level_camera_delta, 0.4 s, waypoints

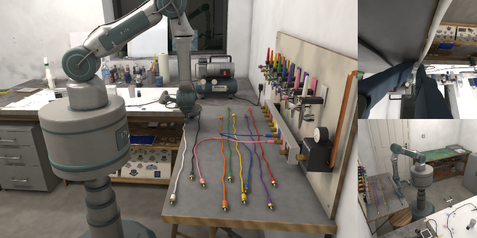R 26 494 1259, 4 60 80, -95 -23 22, 12. Base. Camera 1363, -2 38 92, 100 4 0

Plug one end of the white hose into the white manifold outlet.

R558380428500546501496 B500500500
